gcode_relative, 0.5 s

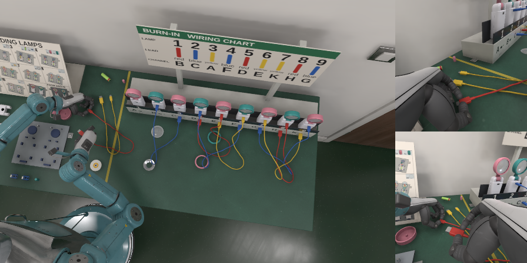R 521 -12 105, 28 54 -80, 89 -45 0, 4, tips 19 32 107, 18 60 108, 6 44 65. L 645 36 10, -18 -49 -86, -94 34 0, 1, tips 18 -35 106, 18 -58 107, 6 -43 69. Base. Camera 349 -532 1357, 24 6 -97, 26 -97 1

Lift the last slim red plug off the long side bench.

T1 G91 G1 X0.0 Y0.0 Z0.0 A0.0 B0.0 C0.0 S0.6
T2 G91 G1 X-0.5 Y0.2 Z15.2 A0.0 B0.0 C0.0 S0.0
T2 M100 (thumb) 0.0 0.7 0.0
T2 M100 (index) -0.1 -1.7 1.3
T2 M100 (middle) 0.1 -1.1 -1.3
